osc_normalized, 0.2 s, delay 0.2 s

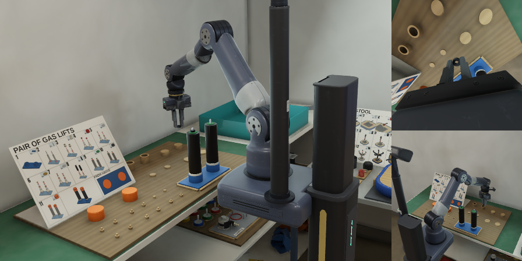R 579 -167 1014, 0 0 -100, -49 -87 0, 18. Base. Camera -616 1249 1589, 58 -75 -31, -80 -60 -6

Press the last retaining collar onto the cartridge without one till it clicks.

[-0.206, 0.018, 0.206, 0.000, 0.000, 0.000, 1.00, 0.000, 0.000, 0.000]
